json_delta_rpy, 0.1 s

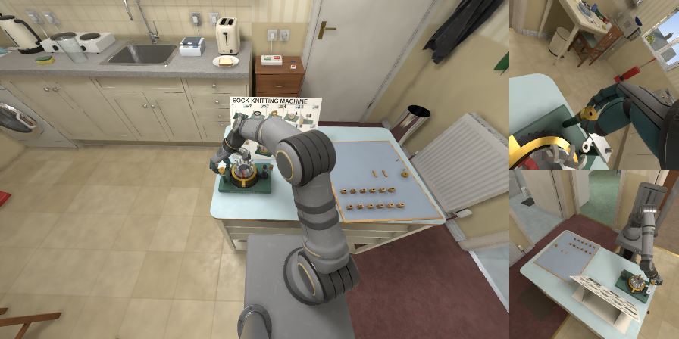R 422 305 126, 0 0 -100, -27 96 0, 22, tips 13 23 104, 20 57 105, 5 57 105. Base. Camera 13 161 699, 58 1 -81, 2 -100 0

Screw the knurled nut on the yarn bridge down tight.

{"arm": {"position": {"x": -1.1, "y": -0.2, "z": 0.2}, "rotation": {"roll": 0.0, "pitch": 0.1, "yaw": -11.0}, "grip": 0.09}}
